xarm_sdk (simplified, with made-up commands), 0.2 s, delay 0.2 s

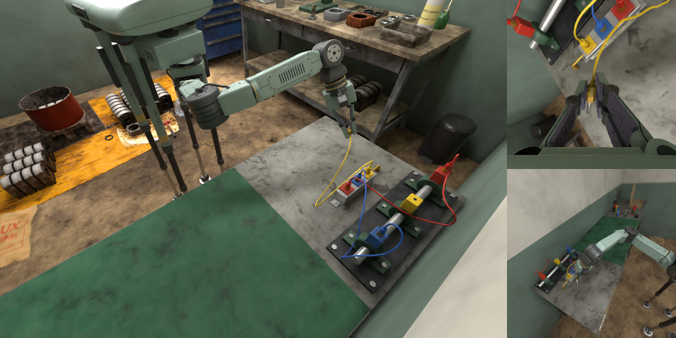R 820 190 157, 50 8 -86, -66 -61 -44, 13. Base. Camera 1012 -448 637, -48 47 -74, 73 69 -3
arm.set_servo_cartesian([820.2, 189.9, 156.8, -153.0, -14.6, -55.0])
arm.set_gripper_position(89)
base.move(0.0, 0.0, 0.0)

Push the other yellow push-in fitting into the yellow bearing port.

arm.set_servo_cartesian([898.3, 159.0, 194.7, -144.4, -38.5, -56.5])
arm.set_gripper_position(0)
base.move(-0.1, -0.1, 0.0)
